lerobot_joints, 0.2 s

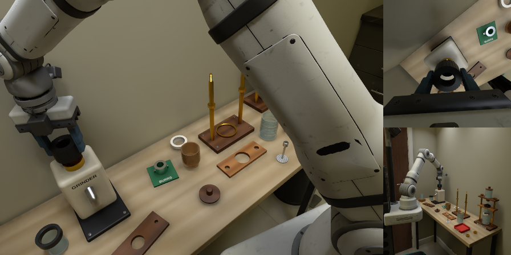R joints -45 32 88 0 59 -119, 474 416 225, 0 1 -100, -27 -96 -1, 58. Torso joints 495. Camera -11 274 608, 72 -24 -65, -37 -92 -7
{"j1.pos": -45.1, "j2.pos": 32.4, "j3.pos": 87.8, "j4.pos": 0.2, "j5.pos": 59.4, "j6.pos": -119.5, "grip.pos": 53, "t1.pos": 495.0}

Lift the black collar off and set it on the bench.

{"j1.pos": -44.6, "j2.pos": 29.9, "j3.pos": 89.1, "j4.pos": 0.2, "j5.pos": 60.6, "j6.pos": -117.6, "grip.pos": 44, "t1.pos": 494.9}
